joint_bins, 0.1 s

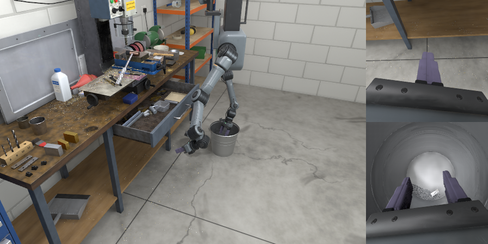R joints -13 6 -99 28 34 -11 -127, -26 -98 198, 31 21 -93, 57 -82 0, 61. L joints 38 20 99 55 69 -100 -18, 373 611 532, 78 -28 -56, -47 -86 -21, 0. Torso joints 290. Base. Camera 313 2074 1639, 1 -86 -52, -100 -2 0

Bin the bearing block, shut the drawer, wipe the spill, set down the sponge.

129 136 129 144 129 122 122 165 127 126 124 131 129 125 130 0 135 128 128 128
